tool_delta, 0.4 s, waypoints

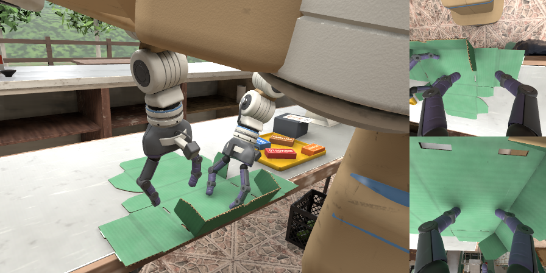R 56 365 617, -33 90 -28, 64 0 -77, 66, tips 0 -42 146, 0 41 146. L -47 276 489, 8 98 18, -78 18 -60, 66, tips 0 41 146, 0 -42 147. Base. Camera 1183, 1 32 95, 100 -4 0

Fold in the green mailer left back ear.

R500501499500501501484t500500501i500495501 L466484499511502499499t500500500i500500500 B500500500
